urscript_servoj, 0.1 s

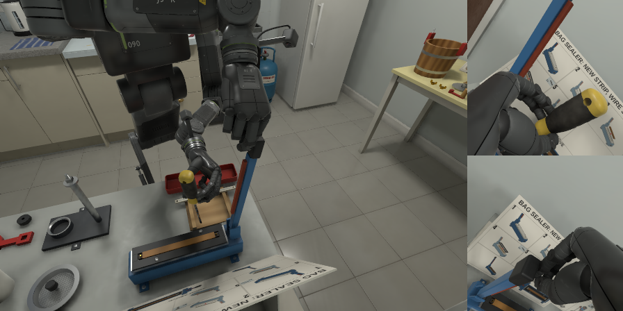R joints 103 -3 -101 59 69 -86 73, 595 18 378, -4 -17 -98, 97 -25 0, 0, tips 15 41 124, 23 49 125, 6 50 125, -10 41 60, -22 41 55. L joints 14 1 -44 91 133 39 -36, 526 -76 208, 63 -75 -18, -75 -65 7, 20, tips 12 -25 125, 23 -59 124, 6 -61 124, -10 -43 56, -22 -41 51. Torso joints 392. Base. Camera 877 -176 659, -63 38 -68, 52 85 -1
servoj([1.7985, -0.0471, -1.7612, 1.0284, 1.1979, -1.5046, 1.2794]) # right
rq_move(255) # right
set_thumb([0.015, 0.041, 0.124]) # right
set_index([0.023, 0.049, 0.125]) # right
set_middle([0.006, 0.050, 0.125]) # right
set_ring([-0.010, 0.041, 0.060]) # right
set_little([-0.022, 0.041, 0.055]) # right
servoj([0.2428, 0.0103, -0.7597, 1.5952, 2.3202, 0.6776, -0.6335]) # left
rq_move(202) # left
set_thumb([0.012, -0.025, 0.125]) # left
set_index([0.023, -0.059, 0.124]) # left
set_middle([0.006, -0.061, 0.124]) # left
set_ring([-0.010, -0.043, 0.056]) # left
set_little([-0.022, -0.041, 0.051]) # left
set_torso([0.392])
set_base([0.000, 0.000, 0.0000])

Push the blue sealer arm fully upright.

servoj([1.7998, -0.0026, -1.7574, 1.0895, 1.1915, -1.5060, 1.3210]) # right
rq_move(238) # right
set_thumb([0.015, 0.030, 0.125]) # right
set_index([0.025, 0.060, 0.127]) # right
set_middle([0.007, 0.062, 0.126]) # right
set_ring([-0.010, 0.041, 0.062]) # right
set_little([-0.022, 0.041, 0.057]) # right
rq_move(242) # left
set_thumb([0.015, -0.043, 0.120]) # left
set_index([0.022, -0.051, 0.120]) # left
set_middle([0.005, -0.053, 0.120]) # left
set_ring([-0.010, -0.042, 0.056]) # left
set_little([-0.021, -0.041, 0.051]) # left
set_base([0.000, 0.000, 0.0002])
